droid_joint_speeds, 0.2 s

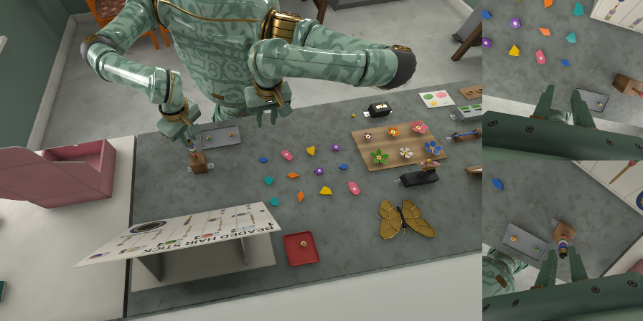R joints 107 -4 -83 76 -127 121 141, 469 89 181, -1 0 -100, 98 -20 -1, 21. L joints 126 72 -92 138 -111 122 -120, 338 281 208, 0 0 -100, 58 -82 0, 30. Torso joints 254. Base. Camera 749 422 756, -42 -24 -87, -42 91 -5

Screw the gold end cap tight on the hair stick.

[0.18, 0.03, -0.23, 0.01, 0.40, -0.31, -2.05, 0.75, 0.00, 0.00, 0.00, 0.00, 0.00, 0.00, 0.00, 0.73, 0.000, 0.000, 0.000, 0.00]
